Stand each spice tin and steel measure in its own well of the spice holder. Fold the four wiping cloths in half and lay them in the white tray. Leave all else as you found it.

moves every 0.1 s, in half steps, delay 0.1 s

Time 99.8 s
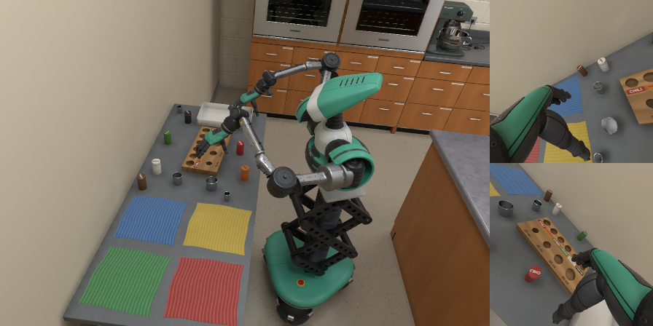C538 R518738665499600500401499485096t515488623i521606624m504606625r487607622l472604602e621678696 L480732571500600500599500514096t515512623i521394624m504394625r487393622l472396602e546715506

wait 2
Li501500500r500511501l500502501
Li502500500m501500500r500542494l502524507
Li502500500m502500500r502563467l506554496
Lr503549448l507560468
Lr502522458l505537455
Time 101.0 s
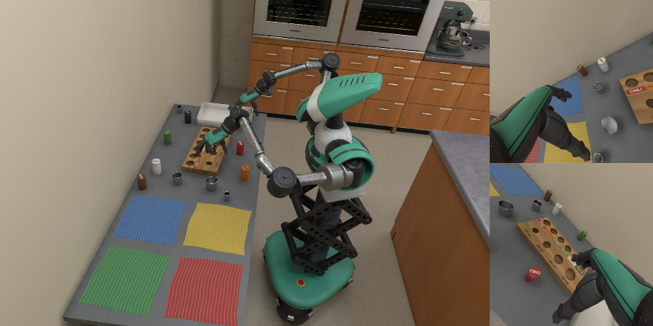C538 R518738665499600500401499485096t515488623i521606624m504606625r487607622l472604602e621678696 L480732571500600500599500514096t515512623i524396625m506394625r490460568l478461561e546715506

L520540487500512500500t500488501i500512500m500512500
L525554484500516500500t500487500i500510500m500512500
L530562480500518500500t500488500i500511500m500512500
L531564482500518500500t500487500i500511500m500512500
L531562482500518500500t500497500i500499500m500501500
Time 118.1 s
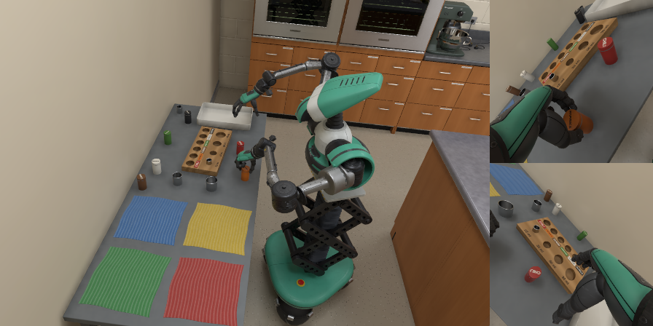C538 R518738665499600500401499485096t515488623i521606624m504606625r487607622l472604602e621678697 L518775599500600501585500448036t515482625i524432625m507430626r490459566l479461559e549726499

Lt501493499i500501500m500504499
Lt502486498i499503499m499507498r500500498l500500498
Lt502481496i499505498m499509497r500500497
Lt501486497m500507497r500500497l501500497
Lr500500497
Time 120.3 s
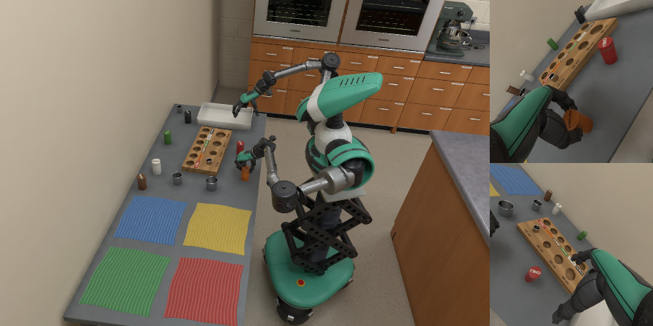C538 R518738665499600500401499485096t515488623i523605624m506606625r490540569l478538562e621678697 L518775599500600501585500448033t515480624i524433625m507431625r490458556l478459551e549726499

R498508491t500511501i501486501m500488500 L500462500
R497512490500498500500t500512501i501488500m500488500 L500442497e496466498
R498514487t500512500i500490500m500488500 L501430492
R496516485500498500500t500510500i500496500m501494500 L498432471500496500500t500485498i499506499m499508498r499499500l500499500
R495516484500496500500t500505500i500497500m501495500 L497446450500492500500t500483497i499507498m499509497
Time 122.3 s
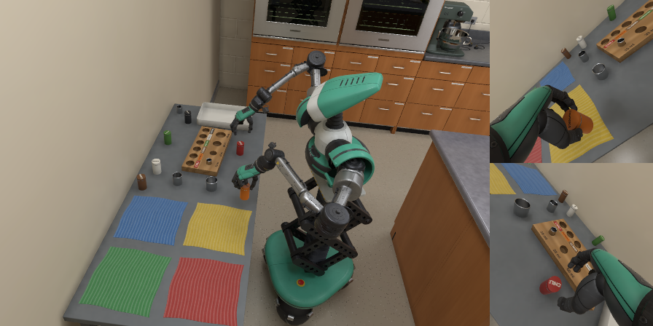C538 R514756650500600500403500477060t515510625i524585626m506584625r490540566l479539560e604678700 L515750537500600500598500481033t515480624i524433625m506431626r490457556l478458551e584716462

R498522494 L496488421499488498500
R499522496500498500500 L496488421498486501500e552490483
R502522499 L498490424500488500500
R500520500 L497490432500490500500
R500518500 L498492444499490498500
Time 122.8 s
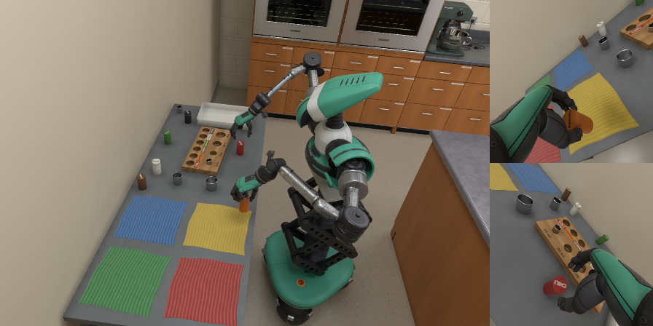C538 R513762649500600500403500476060t515510625i524585626m506584625r490540566l479539560e600681702 L513747516500600500600500492033t515480624i524433625m506431626r490457556l478458551e598714456

R500514500 L498492457497492500500
R500510500 L497494470498494501500
L500498483
hold
hold
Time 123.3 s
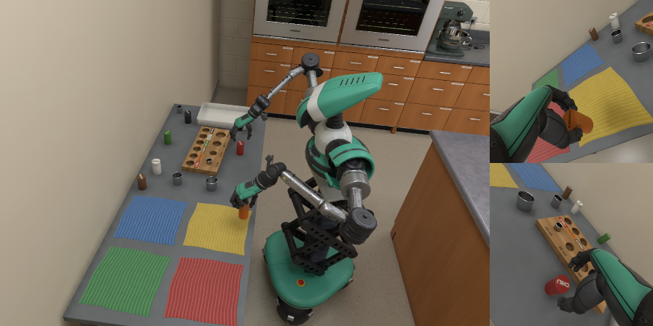C538 R513765649500600500403500476060t515510625i524585626m506584625r490540566l479539560e598682703 L513746507500600499600500497033t515480624i524433625m506431626r490457556l478458551e604714455

hold
hold
R500512500
R500526500
R499532498
R499532498
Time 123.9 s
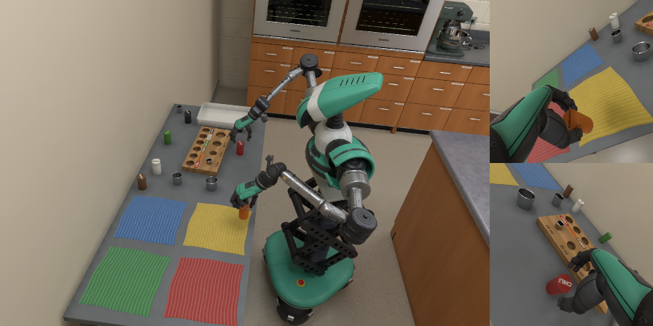C538 R513768649500600500403500476060t515510625i524585626m506584625r490540566l479539560e597684703 L513746507500600499600500497033t515480624i524433625m506431626r490457556l478458551e604714455

R499532498500502500500
R499530498 L500498500
R500518500
hold
hold
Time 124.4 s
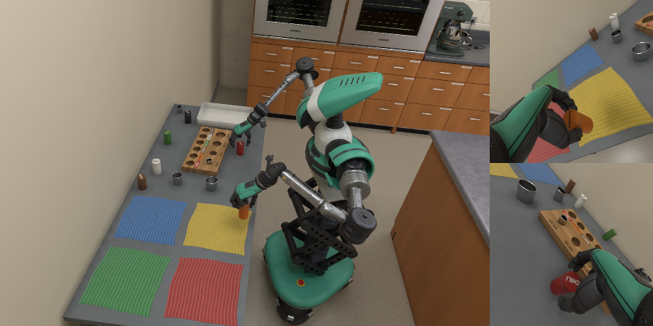C538 R512775648500600500403500477060t515510625i524585626m506584625r490540566l479539560e593690705 L513746507500600499600500497033t515480624i524433625m506431626r490457556l478458551e604714455

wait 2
Rt500502500i500498500m500497500
Rt500505500i500496500m500495500
Ri500496500m500495500
Rt500504500i500495500m500495500
Rt500504500i500495500m500495500
Rt500504500i500495500m500495500
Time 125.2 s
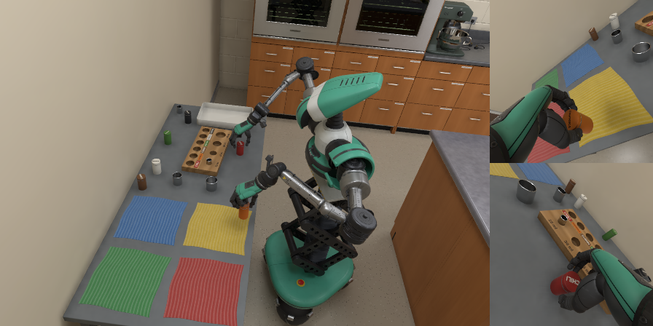C538 R512775648500600500403500477050t515514625i524580626m506579625r490540566l479539560e593689705 L513746507500600499600500497033t515480624i524433625m506431626r490457556l478458551e604714455

Rt500504500i500495500m500495500
Rt500504500i500494500m500495500
Rt500504500i500494500m500495500
Rt500505500i500494500m500495500
Rt499500500i500494500m500500499
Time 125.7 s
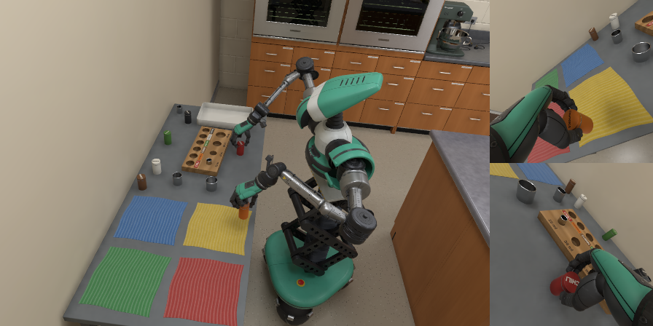C538 R512775648500600500403500477036t515520625i524571626m506571626r490540566l479539560e593689705 L513746507500600499600500497033t515480624i524433625m506431626r490457556l478458551e604714455

Rt500504499i500498499m500498499
Rt501511498i499496499m500495499r500500498l500500498
Rt502518496i499494498m500492498r500500497 Li498509497
Rt501514497m500494498r500500497l501500497
Rm500494498r500500497
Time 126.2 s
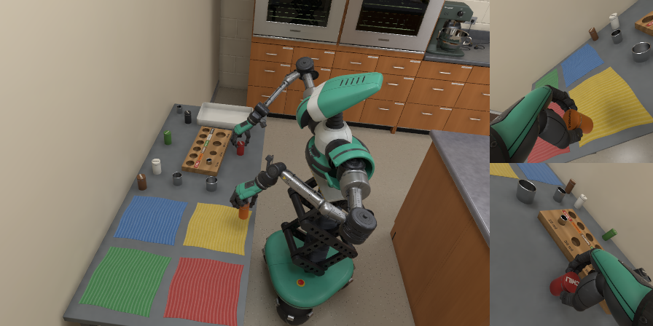C538 R512775648500600500403500477033t515521624i524569626m506570625r490540564l479539558e593689705 L513746507500600499600500497033t515480624i524433625m506431626r490457556l478458551e604714455

Rt501512498r500500497l501500498
Rr500500497l500500498
hold
Ri499494499r500500497l500500498
hold
R500496500r500501497l500501498
R500482500
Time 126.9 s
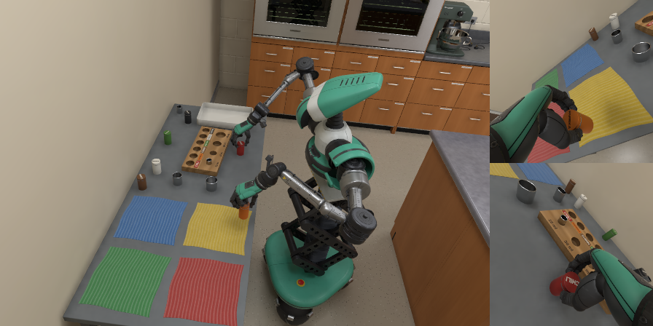C538 R512775648500600500403500477033t515521624i524569626m507570625r490540559l479540554e593689705 L513746507500600499600500497033t515480624i523433625m506432626r490457556l478458551e604714455

R500462500
R500442500r500501499l500501499e524456482
R499428498t501514497m499493498e527454480
R486426491t501515497i499493498r499501499l500501499e513474488
R471432484500502500500t501517496i499492498m500492497r499502499e490498500
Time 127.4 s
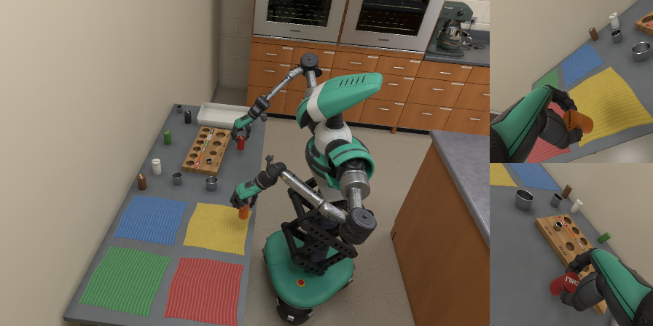C538 R512764648500600500403500477033t515521624i524569626m506570625r490541557l478541552e598682702 L513746507500600499600500497033t515480624i523433625m506432626r490457556l478458551e604714455

R454458475500504500500t501518496m500491497e454526509
R438478467500504500500e425548514
R432494466500504500500e417538502
R432496466498506501500e423498480
R432498463500506503500e424464459
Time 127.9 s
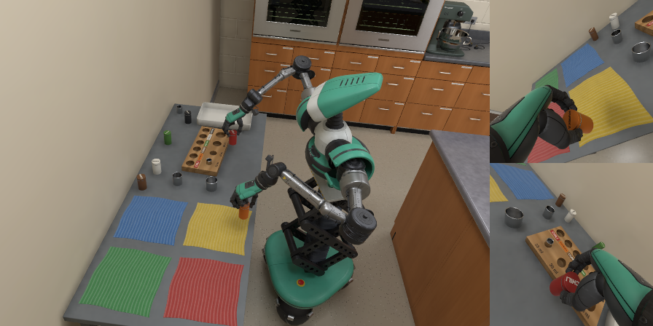C538 R500754642501600500402501480033t515521624i524569625m506570625r490543556l478542551e585688703 L513746508500600499600500497033t515480624i523433625m506432626r490457556l478458551e604714455

R433496460500506503500e428452447
R432496459500504503500 L502500499502500499500
R430498460500504503500 L500500500
R430500460500504503500
R430498460500506503500
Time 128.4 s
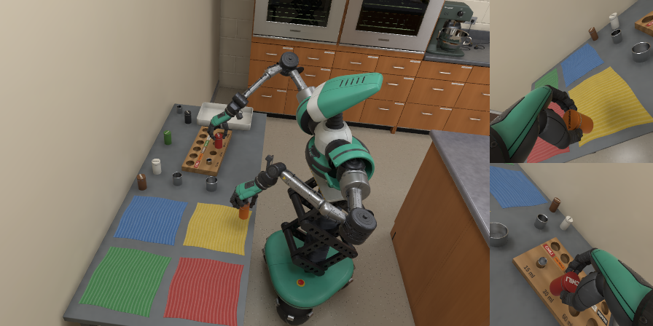C538 R481754632500600500401501485033t515521624i524569625m506570625r490543556l478542551e566678690 L513746507500600500600500497033t515480624i523433625m506432626r490457556l478458551e604714455

R430496460e442502449
R430496460500504503500e442522459
R430498463500506503500e442534463
R430500463500506503500e444538462
R434506462500504503500e448536457
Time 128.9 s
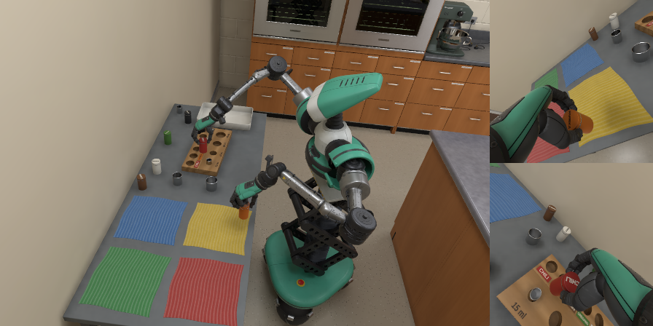C538 R463753622500600500400500490033t515521624i524569625m506570625r490543556l478542551e549680677 L513746507500600500600500497033t515480624i523433625m506432626r490457556l478458551e604714455

R438516464501504502500e454528449
R459532476
R480542487
R493540498500500503500 Lt501482496i499508498m500510496
R498530501
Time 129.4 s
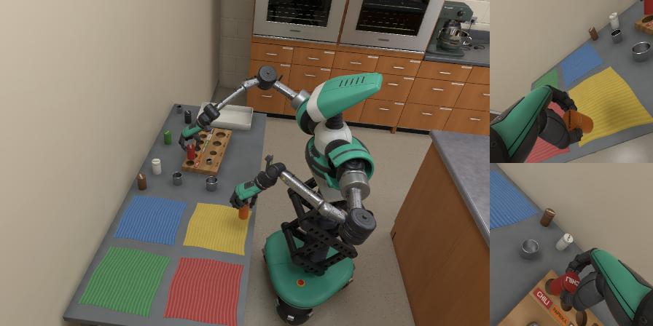C538 R450760614501600500400501494033t515521624i524569625m506570625r490543556l478542551e539688667 L513746507500600500600500497033t515480624i523433625m506432626r490457556l478458551e604714455

R500516500
hold
hold
hold
hold
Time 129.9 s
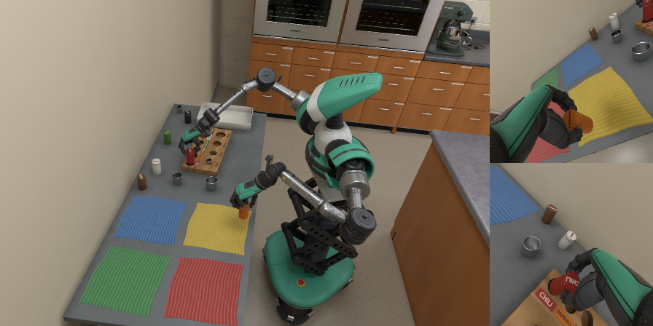C538 R449765614500600500400500494033t515521624i524569625m506570625r490543556l478542551e538689666 L513746507500600500600500497033t515480624i523433625m506432625r490457556l478458551e604714455

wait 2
R497502500
R494504499
R497508500
R500508500
R502508499
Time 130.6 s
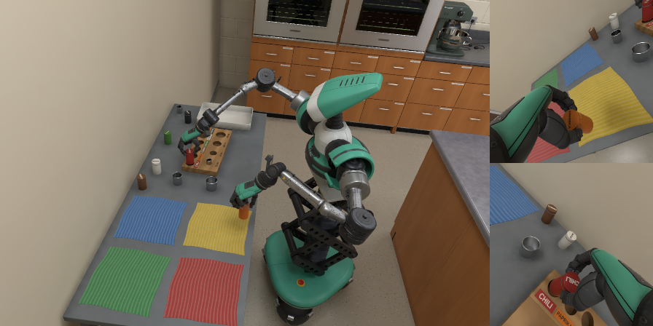C538 R449766614500600500400500494033t515521624i524569625m506570625r490543556l478542551e537690666 L513746507500600500600500497033t515480624i523433625m506432625r490457556l478458551e604714455

R502508499
R500508500
R501510502
R501508502
R500508500
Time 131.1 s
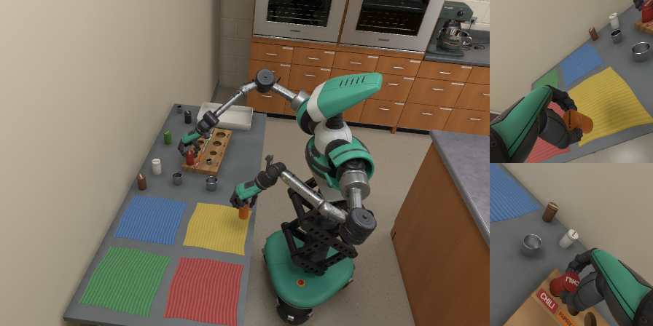C538 R449768614500600500400500494033t515521624i524569625m506570625r490543556l478542551e537691665 L513746507500600500600500497033t515480624i523433625m506432625r490457556l478458551e604714455

R500508500
R500508500
R500508500
R500508500
R501508502
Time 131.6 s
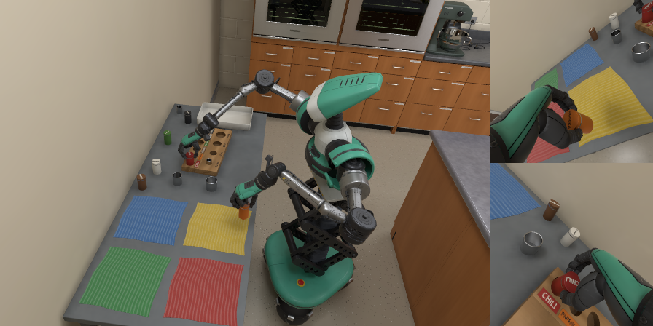C538 R449771614500600500400500494033t515521624i524569625m506570625r490543556l478542551e536692665 L513746507500600500600500497033t515480624i523433625m506432625r490457556l478458551e604714455

R503506500
hold
R500498500
hold
R500500500
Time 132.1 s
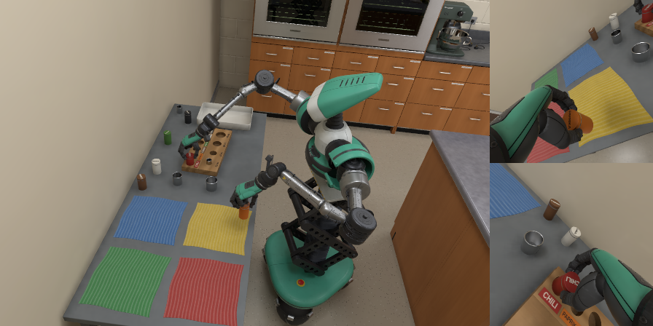C538 R449772614499600500400499494033t515521624i524569625m506570625r490543556l478542551e536692665 L513746507500600500600500497033t515480624i523433625m506432625r490457556l478458551e604714455

Ri499491498m500492498
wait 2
Rt501517497
Rt500508499i499496499m500496499
Rt500499500i500501500m500501500
hold
Rt500499500i500502500m500502500
Rt500498500i500502500m500502500
Rt500497500i500503500m500503500
Rt500493500i500509500m500507500r500499502l500500502
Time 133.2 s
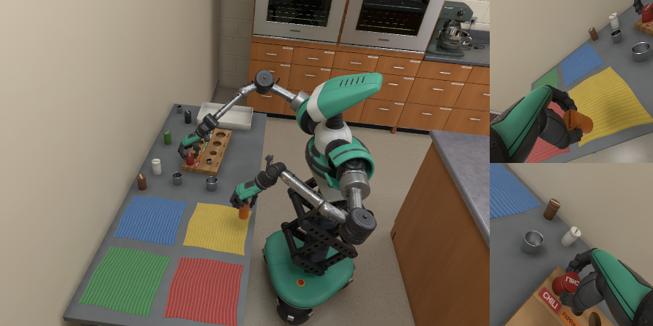C538 R449772614500600500400500494039t515518625i524571626m506573626r490543556l478542551e536692665 L513746507500600500600500497033t515480624i523433625m506432625r490457556l478458551e604714455

Rt500496500r500498506l501498505
Ri500505500r500499504l501497504
Rr501497504l501498504
Rr500498504l500500503
hold
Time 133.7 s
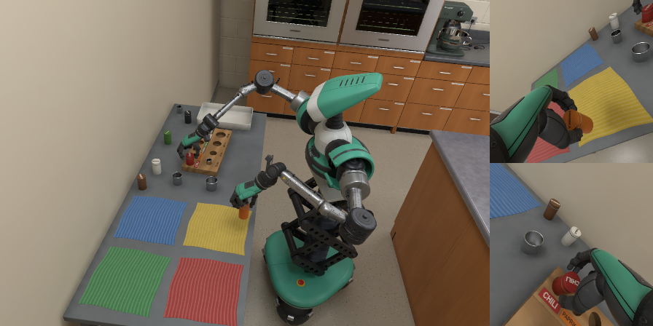C538 R449772614500600500400500494050t515514625i524579626m506579626r490540562l479539557e536692665 L513746507500600500600500497033t515480624i523433625m506432625r490457556l478458551e604714455

Rr500500502l500500502
Rr500501501
Rm500501500r500501501
R501488502t500495500i500506500m500506500r500501501l501500501
R501470502t500489500i500512500m500512500
R505452494500498500500r500500501
R514440482500496500500
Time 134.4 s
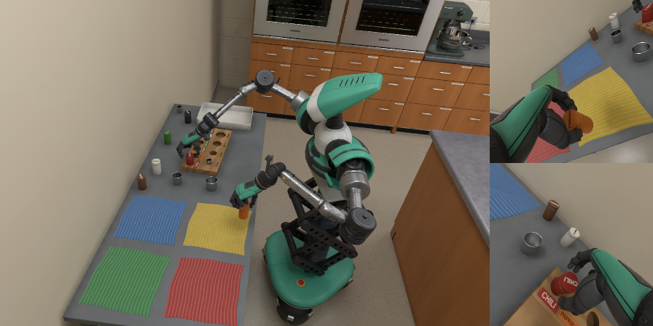C538 R449769615500600500400500494061t515509625i524586626m506585626r490540565l479539560e537691665 L513746507500600500600500497033t515480624i523433625m506432625r490457556l478458551e604714455

R529452466500494500500e510484507
R541476452500490500500t500499500e504500509
R548494441500488500500
R550496440499488498500
R552498439499486498500
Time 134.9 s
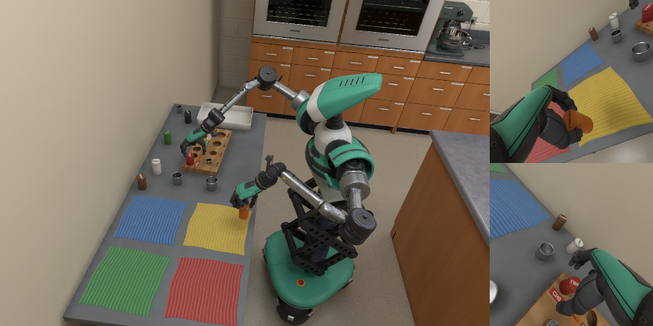C538 R457760605499600500401499487074t515502625i524591626m506591626r490540566l479539560e539688667 L513746507500600500600500497033t515480624i523433625m506432625r490457556l478458551e604715455

R553500438502486499500e494504492
R552500439500488500500e494508495
R551500442499488498500e494502489
R551502442499486498500e492504486
R550508440500488500500e486520488
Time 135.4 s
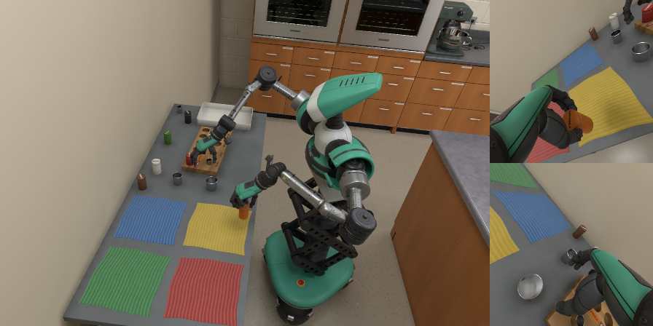C538 R470760588500600500403500475074t515502625i524591626m506591626r490540566l479539560e538687664 L513746507500600500600500497033t515480624i523433625m506432625r490457556l478458551e604714455

R538522454500490500500e483532490
R524540475e484538495
R510544490e488534501
R503536498e492526503
R500522500
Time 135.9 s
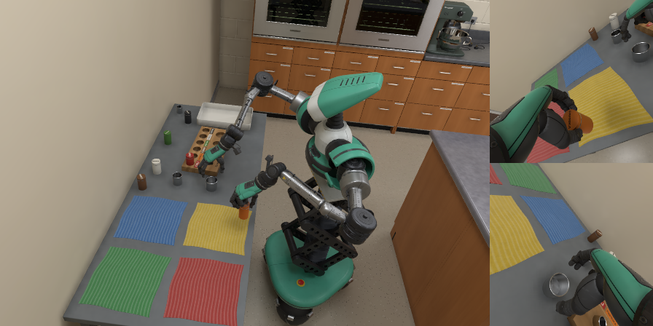C538 R479767578500600500405500469074t515502625i524591626m506591626r490540566l479539560e534694662 L513746507500600500600500497033t515480624i523433625m506432625r490457556l478458551e604714455

hold
hold
hold
R501502502
R500518500500498500500e497516502
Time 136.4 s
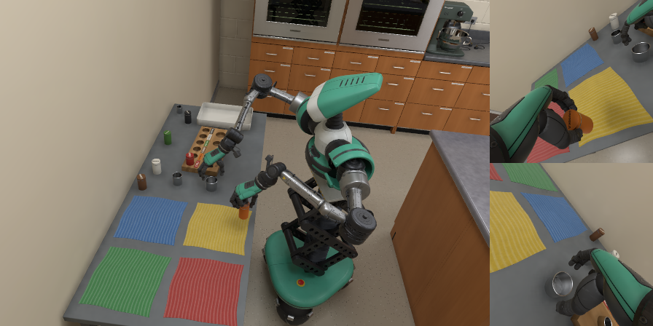C538 R479770578500600500405500469074t515502625i524591626m506591626r490540566l479539560e533696662 L513746507500600500600500497033t515480624i523433625m506432625r490457556l478458551e604714455

R499532498e493528500
R496538498e492534499
R497528500e496522501
R501512502e499504498
hold
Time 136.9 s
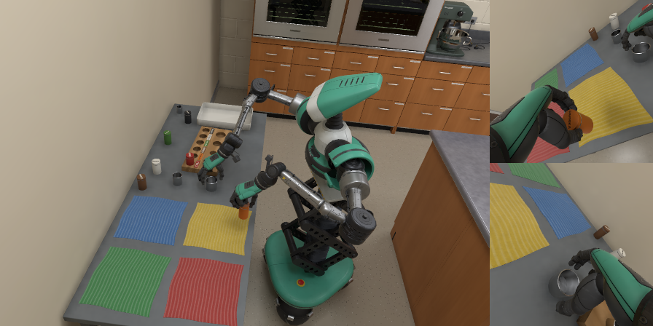C538 R478777578500600500405500468074t515502625i524591626m506591626r490540566l479539560e532702662 L513746507500600500600500497033t515480624i523433625m506432625r490457556l478458551e604714455

hold
hold
Rt500502500i500498500m500497500
Rt500504500i500496500m500495500
Rt500504500
Rt500504500i500496500m500495500
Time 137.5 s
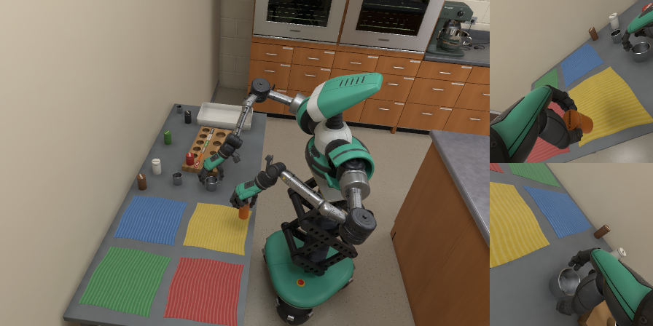C538 R478777578500600500405500468068t515505625i524588626m506587626r490540566l479539560e532702662 L513746507500600500600500497033t515480624i523433625m506432625r490457556l478458551e604714455

Rt500504500i500496500m500495500
Rt500504500i500496500m500495500
Rt500504500i500496500m500495500
Rt500504500i500496500m500495500
Rt500504500i500495500m500495500
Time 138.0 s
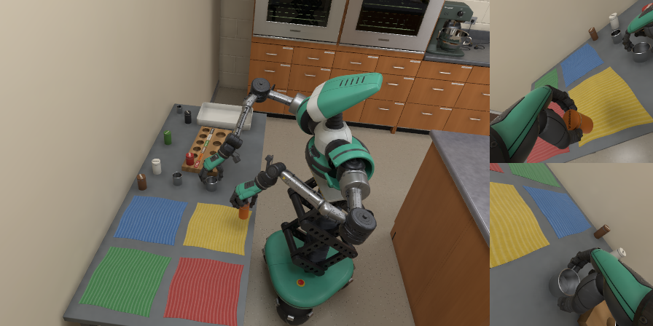C538 R478777578500600500405500468056t515511625i524582626m506580626r490540566l479539560e532702662 L513746507500600500600500497033t515480624i523433625m506432625r490457556l478458551e604714455

Rt500504500i500495500m500494500
Rt500504500i500495500m500499500
Rt500499500i500494500
R500500500t500501500i500499500m500498499
Rt500508499i499497499m500494498r500500499l500500499
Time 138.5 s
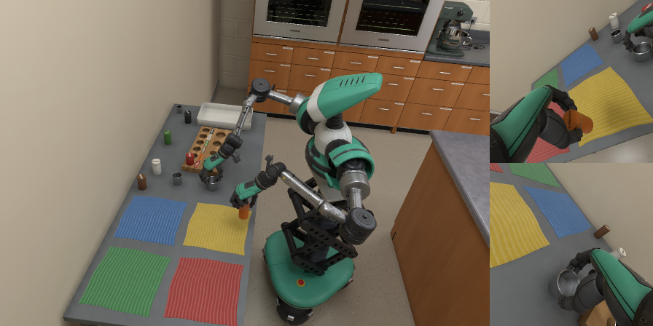C538 R478777578500600500405500468050t515512625i524576626m506577626r490540566l479539560e532702662 L513746507500600500600500497033t515480624i523433625m506432625r490457556l478458551e604714455

Rt501516498i499495499m500492498r500500497l500500497
Rt501520497i499492499m500491498
Rt501518498r500500497l501500497
Rt501519498i499491499m500490498r500500497
Rt501518497r500500497l501501498
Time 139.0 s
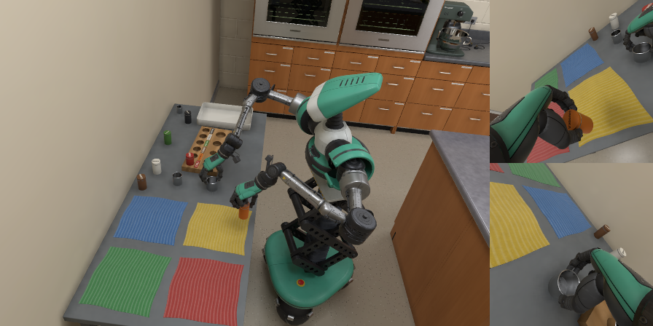C538 R478777578500600500405500468047t515514624i524576626m506576625r490540562l479539556e532702661 L513746507500600500600500497033t515480624i523433625m506432625r490457556l478458551e604714455

Rr500500497l500500498
hold
Rr500501497l500500498
hold
R500496500
R500480500r499501499l500501498
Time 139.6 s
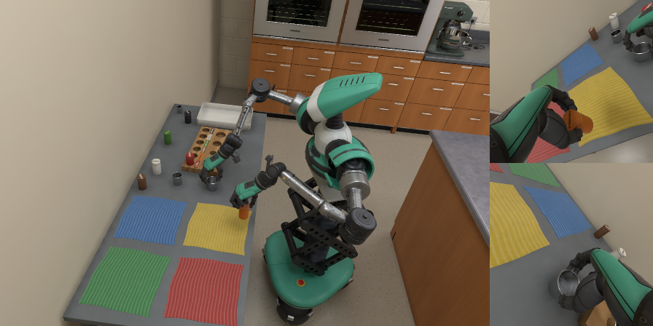C538 R478777578500600500405500468047t515514624i524575626m506576625r490541558l479540553e532702661 L513746507500600500600500497033t515480624i523433625m506432625r490457556l478458551e604714455

R500460500
R501440502
R500426507r500501499l500501499
R502428523500502500500
R502442543500506500500
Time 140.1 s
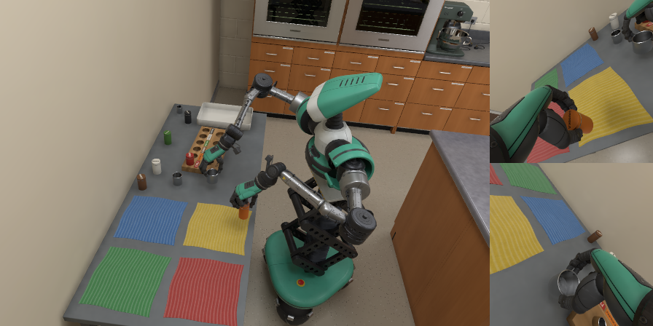C538 R478764579500600500405500468047t515514624i524575626m506576625r490542556l478541551e534696663 L513746507500600500600500497033t515480624i523433625m506432625r490457556l478458551e604714455

R502464563500508500500e529480546
R505484576500510500500e535484554
R506496581500510497500
R506500581500510497500
R504500579500510500500e540496550
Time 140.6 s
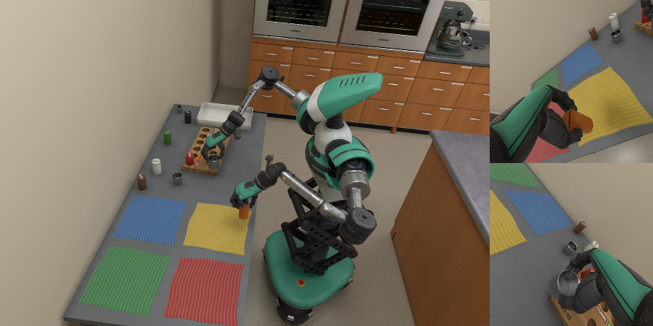C538 R479757597500600499403500476047t515514624i524575626m506576625r490542556l478542551e542692676 L513746507500600500600500497033t515480624i523433625m506432625r490457556l478458551e604714455

R504498579500510500500e542494546
R507498580502510499500e540510547
R507500580502510499500e543520550
R506500581500510500500
R506500581500510500500
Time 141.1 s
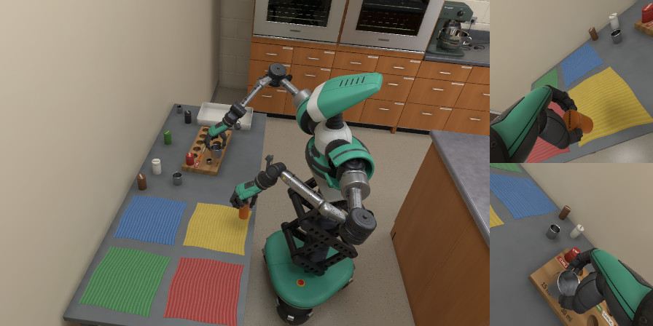C538 R481757619500600499401500485047t515514624i524575626m506576625r490542556l478542551e554694690 L513746507500600500600500497033t515480624i523433625m506432625r490457556l478458551e604714455

R504498579502510499500
R504498579502510499500 Lt500482496i499507498
R504500579500510500500
R504500579501510502500
R506500581503510500500
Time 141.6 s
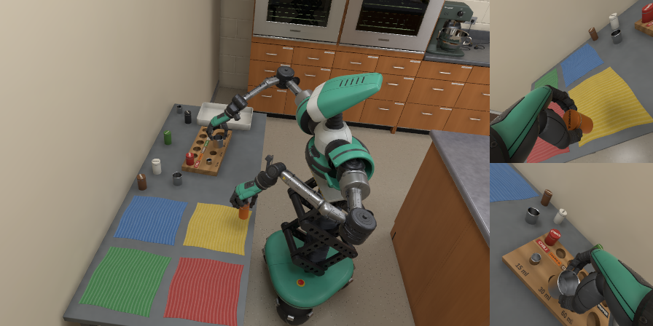C538 R482757640500600499400500494047t515514624i524575626m506576625r490542556l478542551e567701701 L513746507500600500600500497033t514480624i524433625m506432625r490457556l478458551e604714455

R506498581502510499500
R504498579500510500500
R504500579500510500500
R506500581502510499500
R504500579502510499500
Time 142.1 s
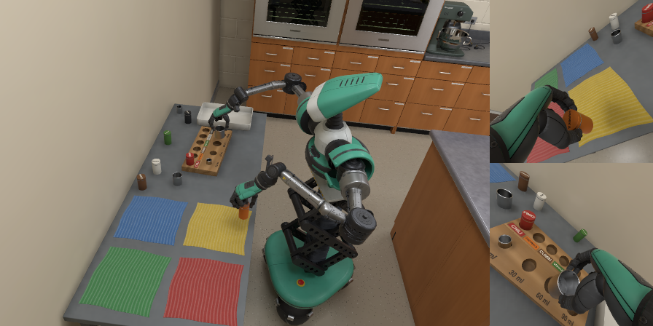C538 R484758662500600499400500503047t515514624i524575626m506576625r490542556l478542551e579712707 L513746507500600500600500497033t514480624i524433625m506432625r490457556l478458551e604714455

R506502578500510500500
R505508574500510500500
R504524555e524518505
R502540529503504500500
R501540512
